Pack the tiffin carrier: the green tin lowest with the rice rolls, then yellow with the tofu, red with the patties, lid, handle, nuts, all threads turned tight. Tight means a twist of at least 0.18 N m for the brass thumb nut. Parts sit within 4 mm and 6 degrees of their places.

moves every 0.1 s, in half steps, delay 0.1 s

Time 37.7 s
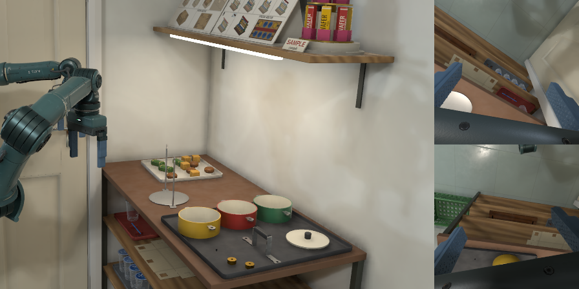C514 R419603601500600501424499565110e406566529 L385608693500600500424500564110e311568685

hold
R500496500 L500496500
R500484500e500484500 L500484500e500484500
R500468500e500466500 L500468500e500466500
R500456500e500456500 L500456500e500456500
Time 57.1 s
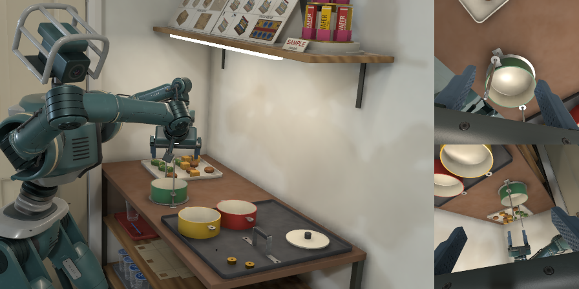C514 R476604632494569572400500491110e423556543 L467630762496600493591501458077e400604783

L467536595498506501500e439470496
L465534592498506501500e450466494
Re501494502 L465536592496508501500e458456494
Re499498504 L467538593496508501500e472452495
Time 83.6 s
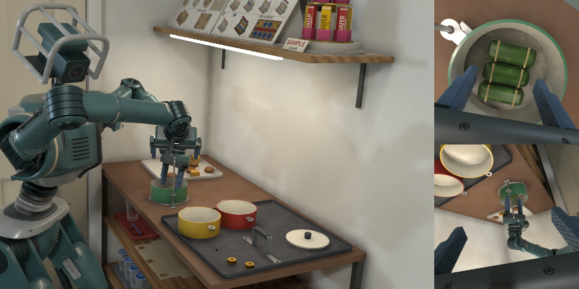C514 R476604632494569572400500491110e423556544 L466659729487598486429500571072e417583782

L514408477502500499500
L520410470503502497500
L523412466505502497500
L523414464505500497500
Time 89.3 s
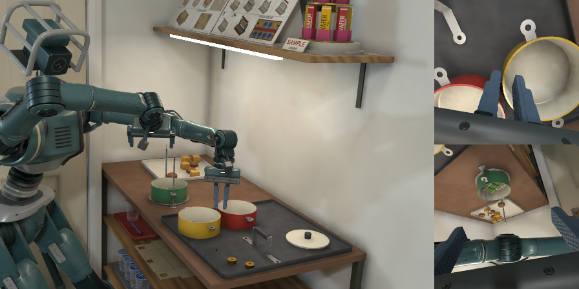C514 R456604659494569572400500491110e403555570 L512654657498598480400500509017e461603721

L502550499
L502558499
L502550500
L500530500
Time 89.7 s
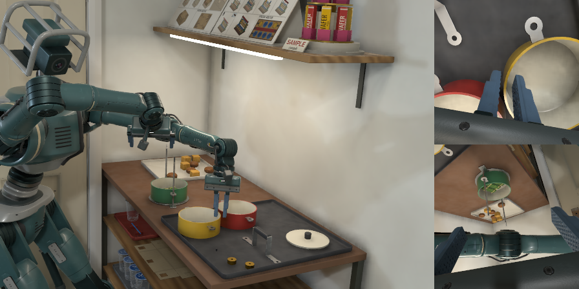C514 R456604659494569572400500491110e403555570 L513664656498598480400500509017e460608719

hold
hold
L500500500500500500493
hold
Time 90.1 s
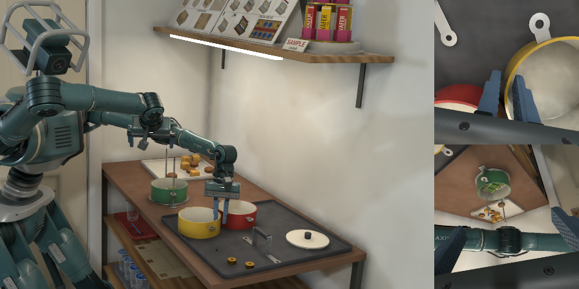C514 R456604659494569572400500491110e403555570 L513666656498598480400500509016e459609719

L500500500500500500495
hold
L500498500500500500497
hold
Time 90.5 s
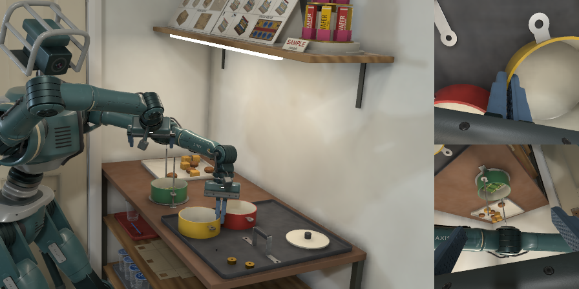C514 R456604659494569572400500491110e403555570 L513666656498598480400500509002e459609719

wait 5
L500498500
hold
hold
L500468500
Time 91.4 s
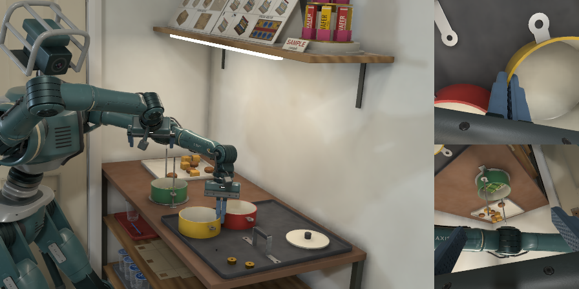C514 R456604659494569572400500491110e403555570 L513666656499598480400500509002e459609719

L500434500
L500406500
L500398502
L500392502
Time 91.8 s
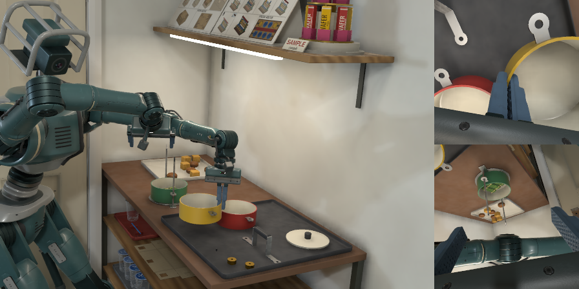C514 R456604659494569572400500491110e403555570 L513648656499598480400500509002e461600720

L499390504
L493390511
L488396524500502500500
L477410544500506500500
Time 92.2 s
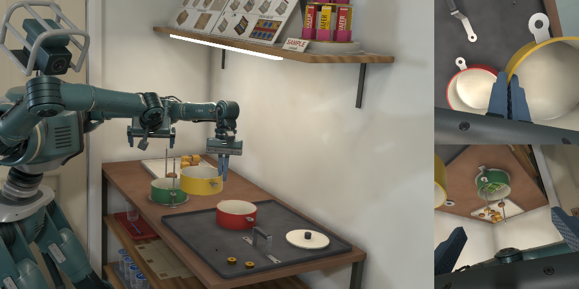C514 R456604658494569572400500491110e403555570 L512625659499598480400501509002e461588722

L468424564500508502500
L460446581500508502500
L455464592500510502500
L452480597501510502500
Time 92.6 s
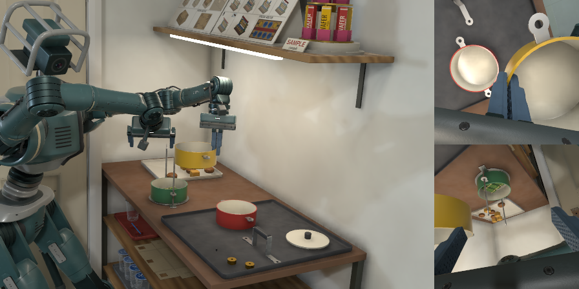C514 R456604659494569572400500491110e403555570 L504613675498598480401501515002e461586741

L451486599501510502500e476498605
L451490599501510502500e469492604
L451488599500510502500e461486600
L449488599500510502500e456490594
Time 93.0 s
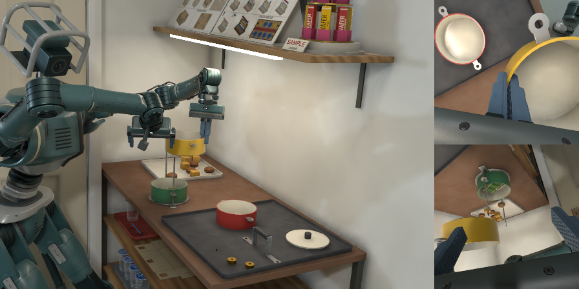C514 R456604659494569572400500491110e403555570 L494609696497598481403501523002e455584763

L449494599500510502500e454502586
L452508595500510502500e449514582
L455528590500510502500
L465558570501508502500
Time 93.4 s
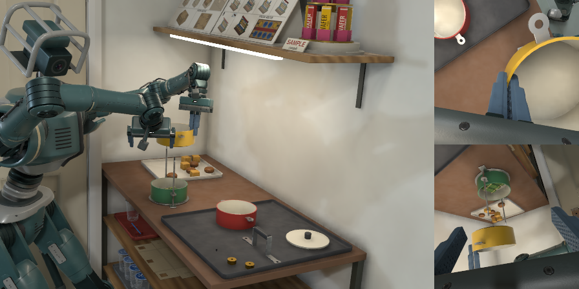C514 R456604659494569572400500491110e403556570 L484611716495598480404501530002e444587782

L476582550501506502500
L488580524
L496562509
L498532501
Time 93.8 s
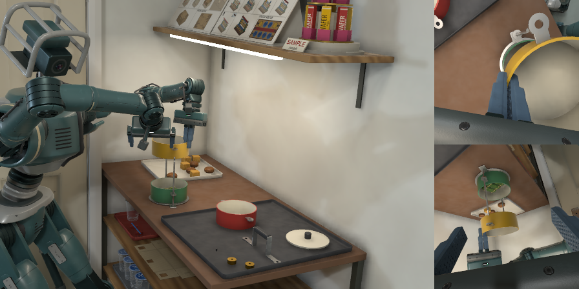C514 R456604659494569572400500491110e403556570 L481627723494598481405501532002e437593789

hold
L500500500
hold
L500500500500500502500
hold
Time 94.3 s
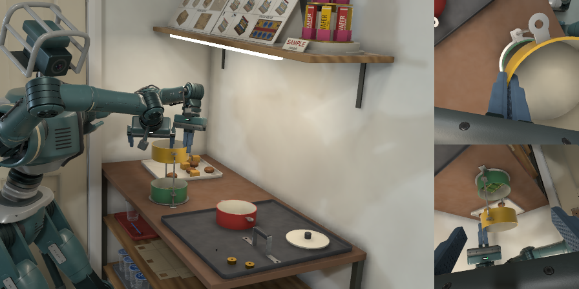C514 R456604659494569572400500491110e403556570 L480628723494598481405500532002e437594789

L500500500
L502506500
L504510501
L502510500
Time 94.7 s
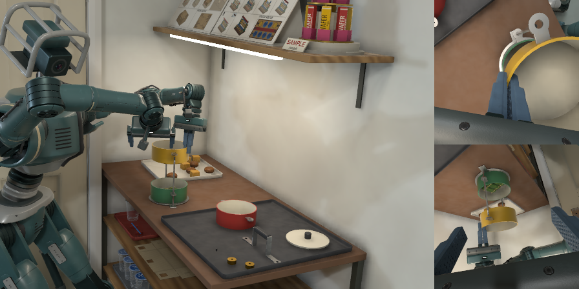C514 R456604659494569572400500491110e403556570 L481629723494598481405500532002e437594789

L500508500
L500510500
L500510500
L498510500
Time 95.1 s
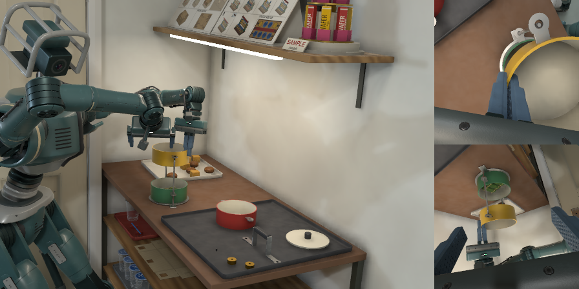C514 R456604659494569572400500491110e403556570 L481632723494598481405500532002e437595789

L498508500
hold
hold
hold
L500522500
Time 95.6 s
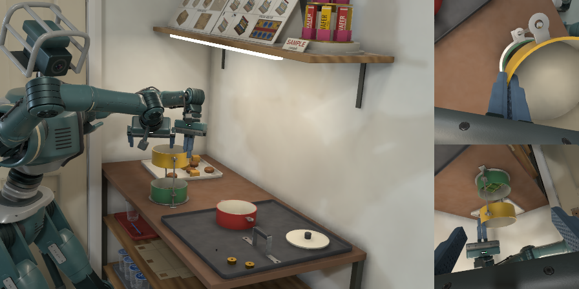C514 R456604659494569572400500491110e403556570 L481633723494598481405500532002e437595790

L500546500
L498564501
L498566501
L498556500
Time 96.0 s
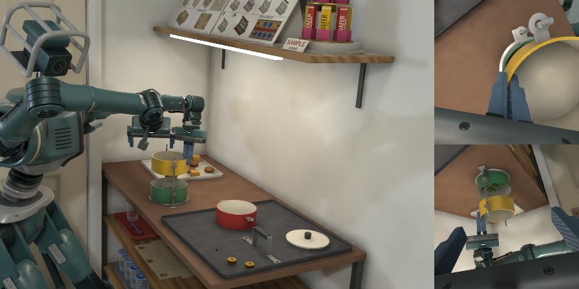C514 R456604659494569572400500491110e403556570 L481643723494598481405500532002e436599791

L500540500
L500528500
L500522500500500500514
L498514500
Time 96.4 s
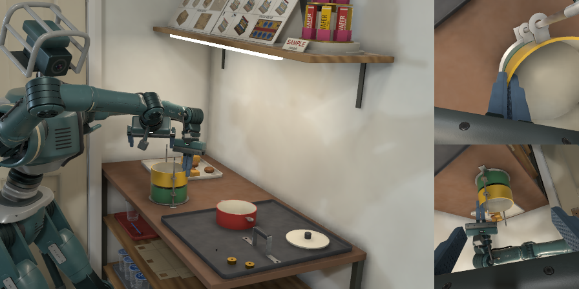C514 R456604659494569572400500491110e403556570 L481652723494598481405500532002e435601791

hold
L500500500
hold
hold
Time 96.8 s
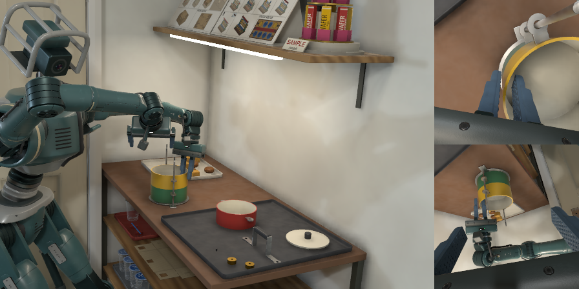C514 R456604659494569572400500491110e403556570 L481653723494598481405500532016e435602791

hold
L500468502500500500527e500484502
L502440511502496500500e497476505
L503446546504486501500e482478516
L504472583507476504500
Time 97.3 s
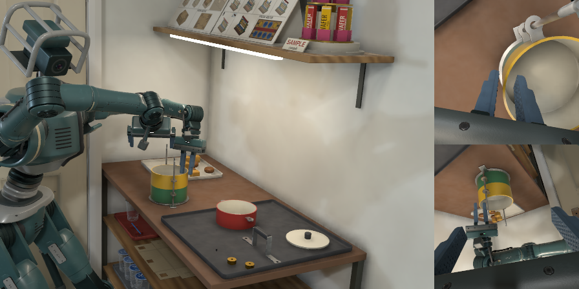C514 R456604658494569572400500491110e403556570 L481645725494598482405500530030e434598792

L505498606509470504500
L506516611510466502500
L506524611510466500500
L506526613510466500500
